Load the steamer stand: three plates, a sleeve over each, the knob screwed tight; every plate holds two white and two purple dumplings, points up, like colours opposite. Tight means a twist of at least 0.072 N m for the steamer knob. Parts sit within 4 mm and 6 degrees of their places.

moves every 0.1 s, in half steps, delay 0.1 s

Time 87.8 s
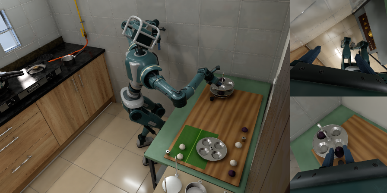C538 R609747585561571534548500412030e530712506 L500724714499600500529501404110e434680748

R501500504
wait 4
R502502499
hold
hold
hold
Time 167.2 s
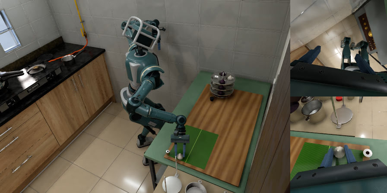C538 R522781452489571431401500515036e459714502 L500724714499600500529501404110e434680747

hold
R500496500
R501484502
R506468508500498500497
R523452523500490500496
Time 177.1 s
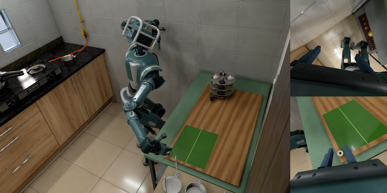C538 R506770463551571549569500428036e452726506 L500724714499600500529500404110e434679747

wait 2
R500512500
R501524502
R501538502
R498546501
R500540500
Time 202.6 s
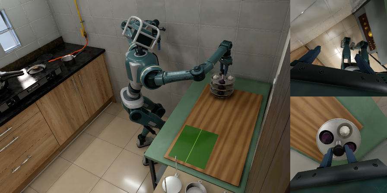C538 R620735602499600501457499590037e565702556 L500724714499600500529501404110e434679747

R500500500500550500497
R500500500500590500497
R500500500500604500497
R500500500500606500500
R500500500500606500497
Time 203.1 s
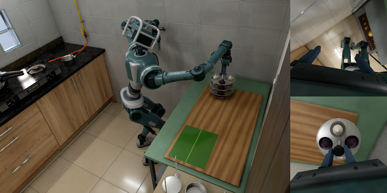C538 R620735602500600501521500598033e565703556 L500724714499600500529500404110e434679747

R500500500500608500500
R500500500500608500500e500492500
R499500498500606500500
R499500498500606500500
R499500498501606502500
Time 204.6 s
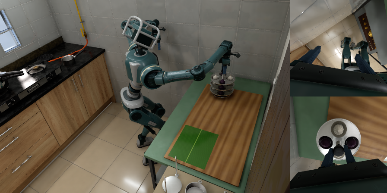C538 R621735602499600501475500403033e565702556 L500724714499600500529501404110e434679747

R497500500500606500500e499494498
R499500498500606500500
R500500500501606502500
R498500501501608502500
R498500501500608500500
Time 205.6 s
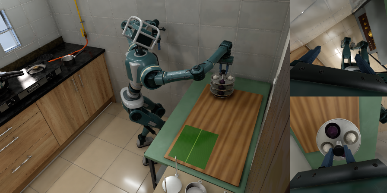C538 R620736601499600500414499552033e565701556 L500724714499600500529501404110e434679747

hold
hold
R500500500500498500507
hold
hold
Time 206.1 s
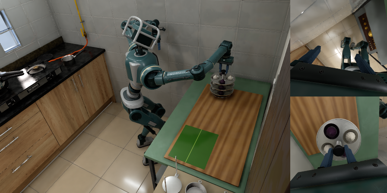C538 R620736602499600500416499555040e565701555 L500724714499600500529501404110e434679747

hold
R500500500500494500500
R500500500500456500500
R500500500500414500500
R500500500500396500500
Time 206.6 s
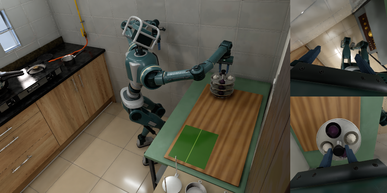C538 R620736602499600500403499524040e565701555 L500724714499600500529500404110e434679747

R500500500500392500500
R500500500500392500500
R500502500500392500500
R500502500500392500500
R500500500500392500500
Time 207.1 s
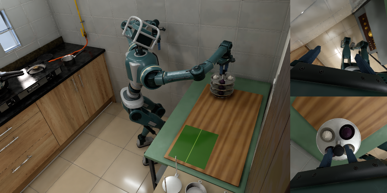C538 R620736602499600501430500429040e565702555 L500724714499600500529500404110e434679747

R500500500500392500500
R500500500500392500500
R500500500500392500500
R500500500500394500500
R500500500500394500500
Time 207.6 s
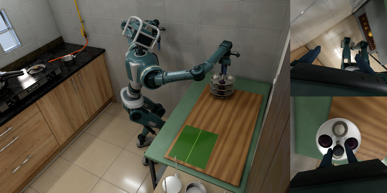C538 R620736601499600500525501403040e565702556 L500724714499600500529500404110e434679747

R500500500500392500500
R500500500500392500500
R500500500500392500500
R500500500500392500500
R500500500500392500500
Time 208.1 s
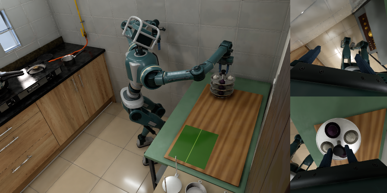C538 R620736601499600500596501472040e565702556 L500724714499600500529501404110e434679747

R500500500500392500500
R500500500501392502500
R500500500501394502500
R500500500500394500500
R500500500500392500500
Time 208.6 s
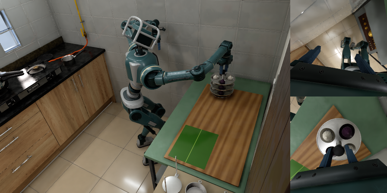C538 R620736602499600500574500568040e565703556 L500724714499600500529501404110e434679747

R500500500500392500500
R500500500500392500500
R500500500500392500500
R500500500500392500500
R500500500500402500497
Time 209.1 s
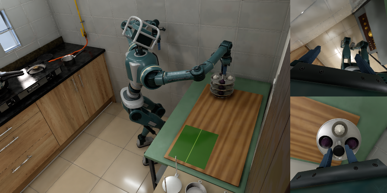C538 R620736602499600500479500598040e565703556 L500724714499600500529501404110e434679747

R500500500500444500500
R500500500500496500497
R500500500500550500500
R500500500500590500497
R500500500500604500500
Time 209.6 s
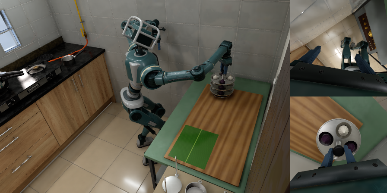C538 R620736602499600500491500600033e565703556 L500724714499600500529500404110e434679747

R500500500500606500497
R500500500500606500500e500492500
R502500499500606500497
R502500499500608500500
R502500499500608500500
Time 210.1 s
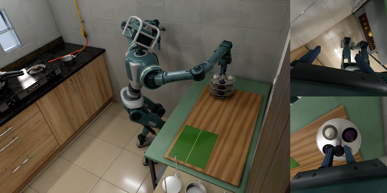C538 R620736602499600501580500560033e565702556 L500724714499600500529500404110e434679747

R500500497500606500500
R499500498500606500500
R499500498500608500500
R499500498500608500500
R499500498498606501500
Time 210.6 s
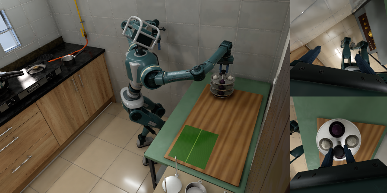C538 R620736602499600501593501462033e565702555 L500724714499600500529500404110e434679747

R499500498498606501500
R499500498500606500500
R499500498500606500500
R499500498500606500500
R499500498500608500500
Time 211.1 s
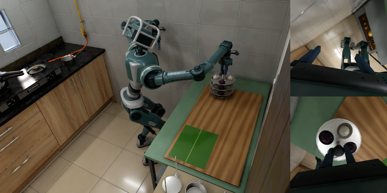C538 R621736602500600501517501401033e565702555 L500724714499600500529500404110e434679747

R497500500498608501500
R497500500500606503500e498492501
R497500500500606500500
R497500500500606500500
R498500501500606500500
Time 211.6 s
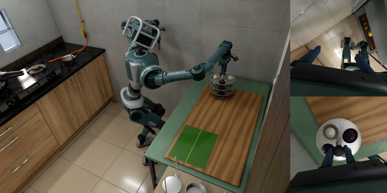C538 R621736601500600500424500435033e565701555 L500724714499600500529500404110e434679747

R498500501500606500500
R498500501500606500500
R498500501501606502500
R498500501500606500500
R500500500500600500500
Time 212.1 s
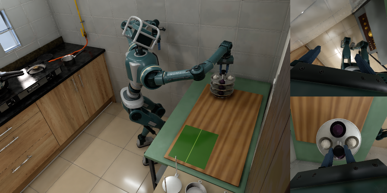C538 R620736601499600500405499530033e565701555 L500724714499600500529501404110e434679747

R500500500500562500500
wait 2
R500500500500500500500
hold
R500500500500500500507
hold
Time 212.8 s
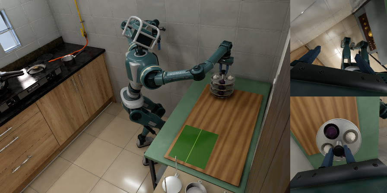C538 R620736601499600500416499555033e565701555 L500724714499600500529501404110e434679747

hold
hold
R500500500500492500500
R500500500500454500500
R500500500500414500500
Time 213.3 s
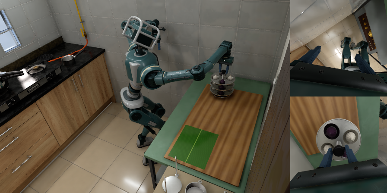C538 R620736601499600500413499549040e565701555 L500724714499600500529501404110e434679747

R500500500500396500500
R500500500500394500500
R500500500500394500500
R500500500500392500500
R500500500500392500500
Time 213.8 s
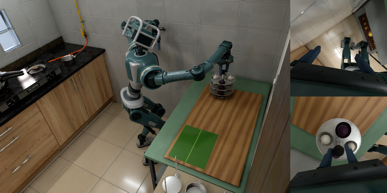C538 R620736602499600501411500454040e565702555 L500724714499600500529500404110e434679747

R500500500500392500500
R500500500500392500500
R500500500500394500500
R500502500500394500500
R500502500500392500500
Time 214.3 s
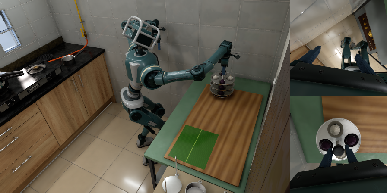C538 R620736601499600501494500400040e565702555 L500724714499600500529500404110e434679747

R500500500500392500500
R500498500500392500500
R500500500500392500500
R500500500500392500500
R500500500500394500500
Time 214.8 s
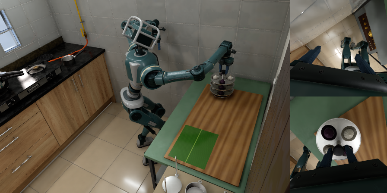C538 R620736601499600500583501444040e565702556 L500724714499600500529500404110e434679747

R500500500500394500500
R500500500500392500500
R500500500501392502500
R500500500501392502500
R501500502500392500500
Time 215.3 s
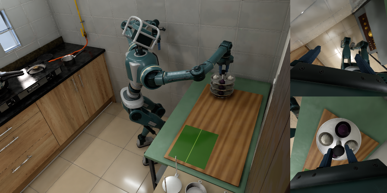C538 R620736601499600500591501542040e565703556 L500724714499600500529501404110e434679747

R500500500500392500500
R500500500500394500500
R500500500500394500500
R500500500500392500500
R500500500500392500500
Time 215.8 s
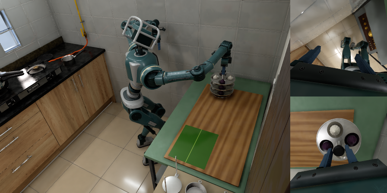C538 R620736602499600500511500599040e565703556 L500724714499600500529501404110e434679747

R500500500500402500497
R500500500500444500500
R500500500500496500497
R500500500500548500500
R500500500500584500497
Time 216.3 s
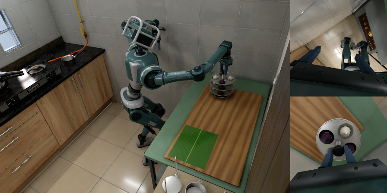C538 R620736602499600500460499591034e565703556 L500724714499600500529501404110e434679747

R500500500500598500500
R500500500500602500497
R500500500500602500500
R500500500500602500497e500494500
R500500500500602500500
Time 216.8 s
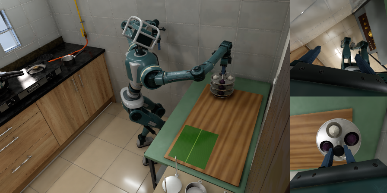C538 R620736602499600500546500589033e565703556 L500724714499600500529501404110e434679747

R500500500500602500500
R500500500500602500500
R499500498500602500500
R499500498500602500500
R499500498500600500500
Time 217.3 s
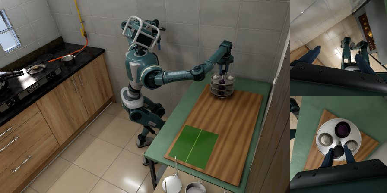C538 R620736602499600501600501501033e565702556 L500724714499600500529500404110e434679747

R499500498500600500500
R499500498500602500500
R499500498500602500500
R499500498498602501500
R499500498498602501500
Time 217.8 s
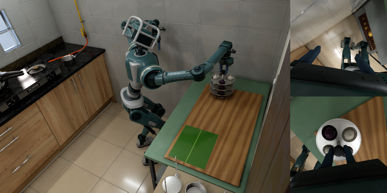C538 R621736602499600501558501418033e565703556 L500724714499600500529500404110e434679747

R499500498500602500500
R499500498500602500500e498492497
R499500498500602500500
R499500498500602500500
R497500500500600500500
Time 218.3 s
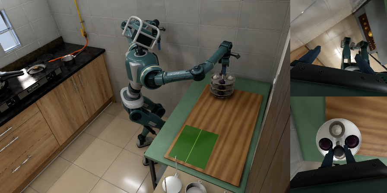C538 R621736602500600501473501404033e565702555 L500724714499600500529500404110e434679747

R498500501500600500500
R498500501501594502500
R498500501501560502500
hold
hold
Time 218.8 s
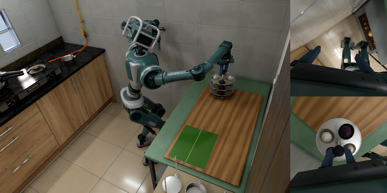C538 R620736602499600501411500455033e565702555 L500724714499600500529501404110e434679747

hold
R500500500498538501500
R500500500498572501500
R500500500500552500500
hold
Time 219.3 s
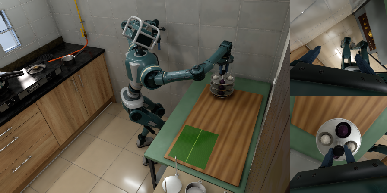C538 R620736602499600500401499485034e565702556 L500724714499600500529501404110e434679747

R500500500500504500500
hold
R500500500500502500527
hold
hold
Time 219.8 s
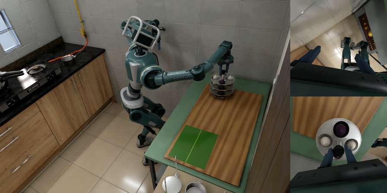C538 R620736602499600501401499489045e565702555 L500724714499600500529501404110e434679747

hold
hold
hold
R500498500
R498482501
R495462509
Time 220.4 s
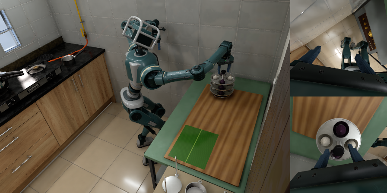C538 R620735602499600501401499489060e565701556 L500724714499600500529501404110e434679747

R487448533e495460526
R479444554e495452539
R470454576e495454549
R464472588e496468554
R470486573
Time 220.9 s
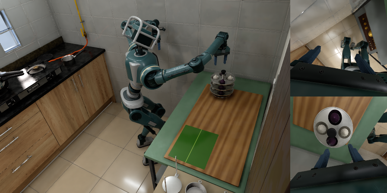C538 R614722618499600500401499489060e564690567 L500724714499600500529501404110e434679747

R481496550
R491498525
R498500507
hold
hold
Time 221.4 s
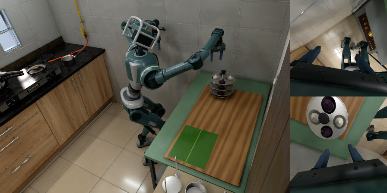C538 R611722625499600500401499489060e564689571 L500724714499600500529501404110e434679747

hold
hold
hold
hold
hold
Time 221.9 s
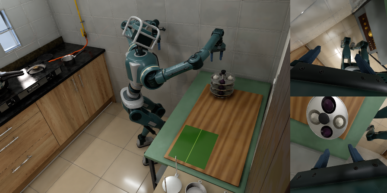C538 R611722625499600500401499489060e564690571 L500724714499600500529501404110e434679747

done
